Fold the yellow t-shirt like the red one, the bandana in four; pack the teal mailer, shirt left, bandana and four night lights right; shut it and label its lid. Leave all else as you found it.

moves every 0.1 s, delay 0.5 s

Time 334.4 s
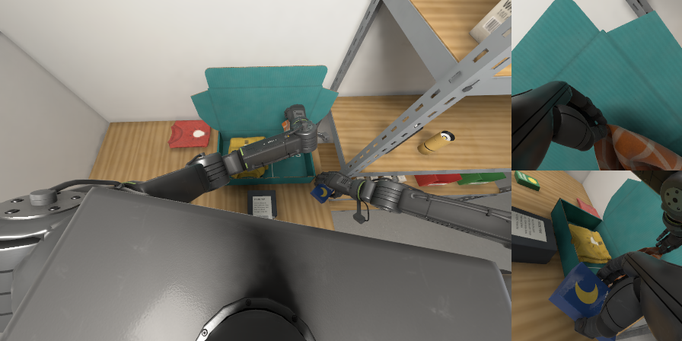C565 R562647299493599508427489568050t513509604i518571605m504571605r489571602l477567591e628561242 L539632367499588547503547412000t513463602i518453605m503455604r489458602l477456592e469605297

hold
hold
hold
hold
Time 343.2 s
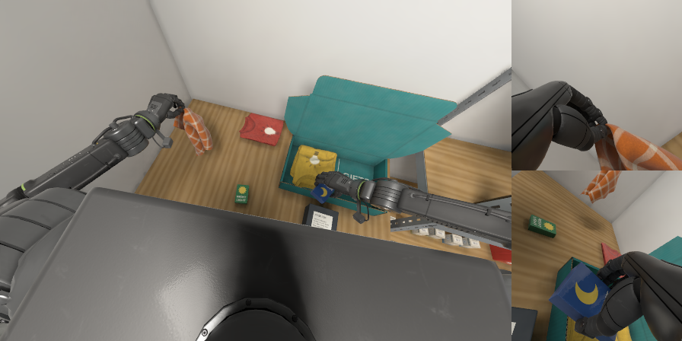C565 R563647299493599508427489568050t512509605i518571605m504571605r489571602l476569592e629561242 L439608356519579559476562425000t513463602i518453605m503455604r489458602l477456592e380579252

hold
hold
hold
hold
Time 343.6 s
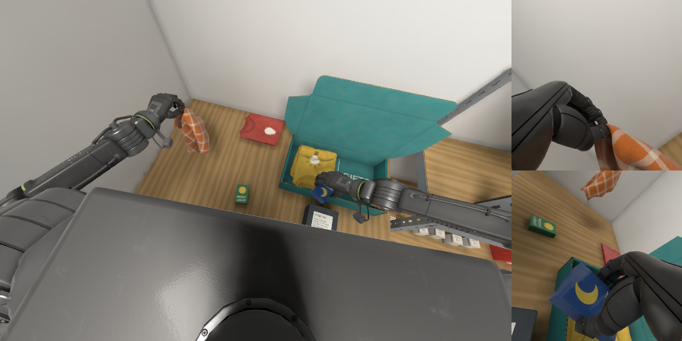C565 R563647299493599508427489568050t512509605i518571605m504571605r489571602l476569592e629561242 L439608356519579559476562425000t513463602i518453605m503455604r489458602l477456592e380579252

hold
Rt501519497l501500500
hold
hold
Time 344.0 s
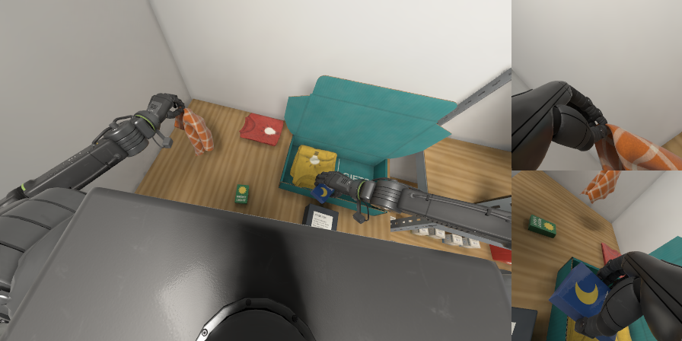C565 R563647299493599508427489568050t512509605i518571605m504571605r489571602l476569592e629561242 L439608356519579559476562425000t513463602i518453605m503455604r489458602l477456592e380579252

hold
hold
hold
hold
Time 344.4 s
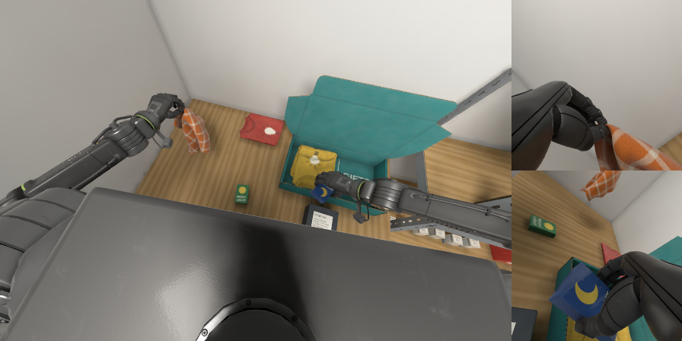C565 R563647299493599508427489568050t512509605i518571605m504571605r489571602l477570592e629561242 L439608356519579559476562425000t513463602i518453605m503455604r489458602l477456592e380579252

hold
hold
hold
hold
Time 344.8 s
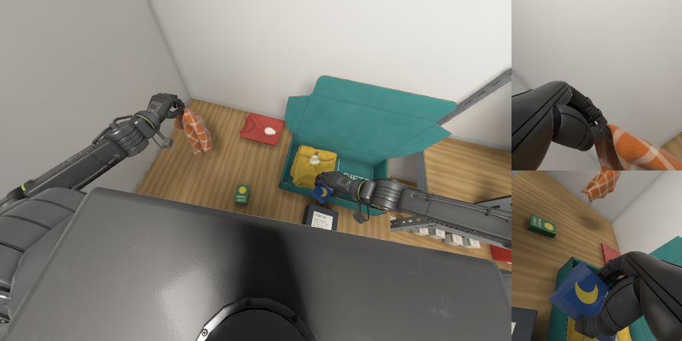C565 R563647299493599508427489568050t513509605i518571605m504571605r489571602l477570592e629561242 L439608356519579559476562425000t513463602i518453605m503455604r489458602l477456592e380579252

hold
hold
hold
hold
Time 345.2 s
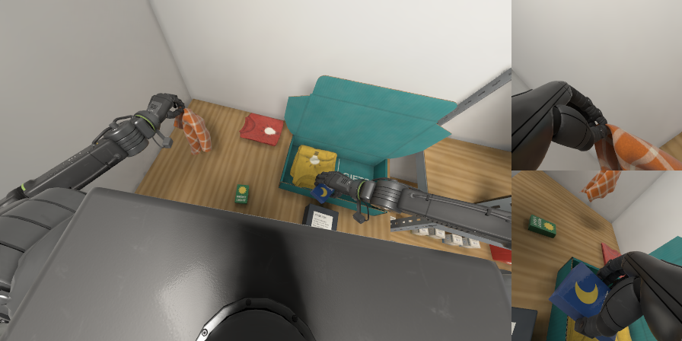C565 R563647299493599508427489568050t513509605i518571605m504571605r489571602l477570592e629561242 L439608356519579559476562425000t513463602i518453605m503455604r489458602l477456592e380579252

hold
hold
hold
hold
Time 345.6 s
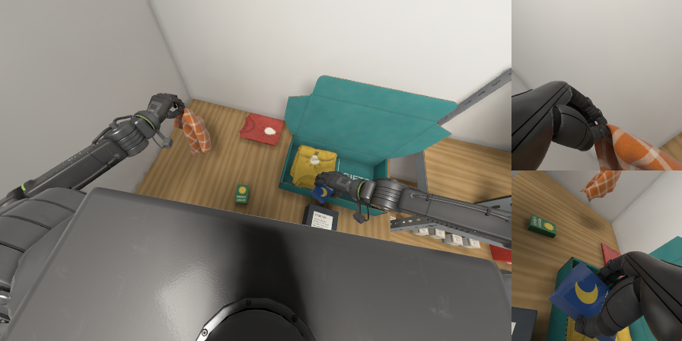C565 R563647299493599508427489568050t513509605i518571605m504571605r489571602l477570592e629561242 L439608356519579559476562425000t513463602i518453605m503455604r489458602l477456592e380579252

hold
hold
hold
Re499506495
Re499510489
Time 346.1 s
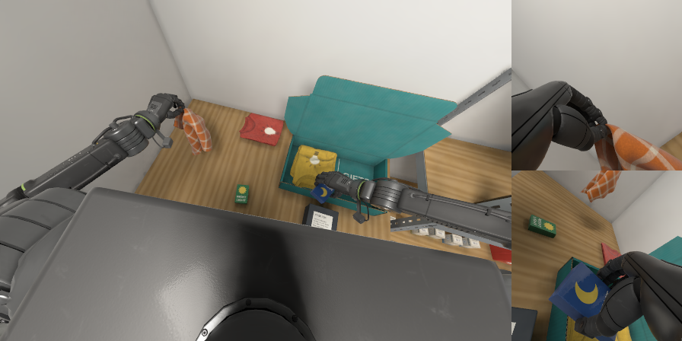C565 R563647299493599508427489568050t513509605i518571605m504571605r489571602l477570592e629561242 L439608356519579559476562425000t513463602i518453605m503455604r489458602l477456592e380579252

Re499512486
Re498512487
Re498513485
Re497513486
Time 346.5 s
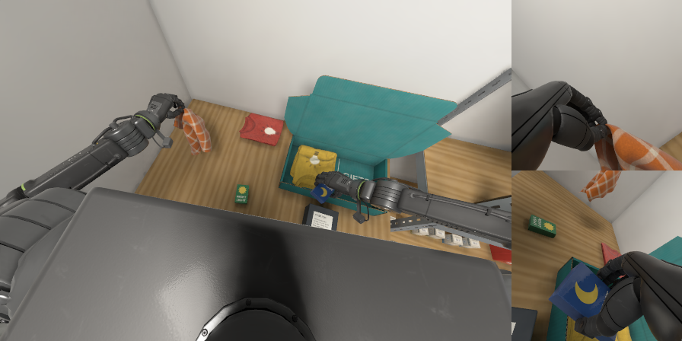C565 R563647299493599508427489568050t513509605i518571605m504571605r489571602l477570592e629561242 L439608356519579559476562425000t513463602i518453605m503455604r489458602l477456592e380579252

Re497513486
Re496514486
Re495516485
Re494517484
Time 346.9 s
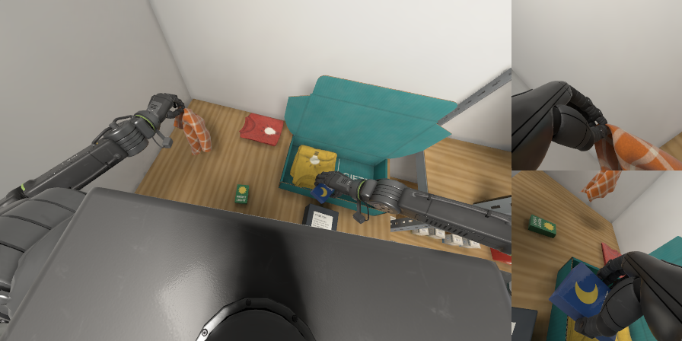C565 R563647299493599508427490568050t513509605i518571605m504571605r489571602l477570592e628564239 L439608356519579559476562425000t513463602i518453605m503455604r489458602l477456592e380579252

Re493518483
R501499500e493516485
R503500501
R508500502500498500500
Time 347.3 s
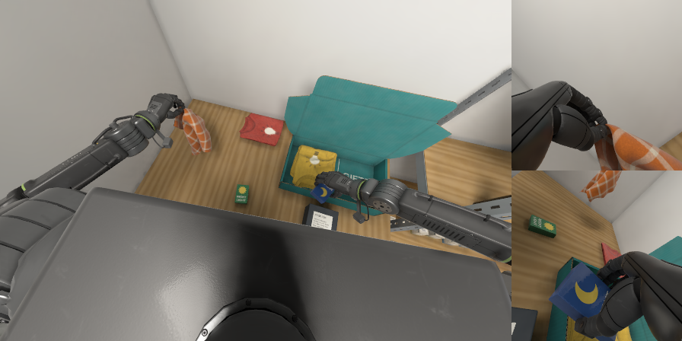C565 R563647299493599508427490568050t513509605i518571605m504571605r489571602l477570592e627569234 L439608356519579559476562425000t513463602i518453605m503455604r489458602l477456592e380579252

R513501504500496499500
R519503507500494499500
R525505509499493498500
R531507511499491498500
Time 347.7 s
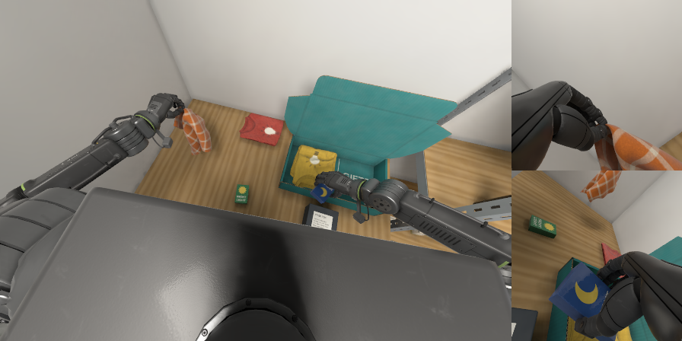C565 R563647299493599508427490568050t513509605i518571605m504571605r489571602l477570592e625574229 L439608356519579559476562425000t513463602i518453605m503455604r489458602l477456592e380579253

R535509512498490498500
R537511512499488498500
R537513511499488498500
R536514509499487498500
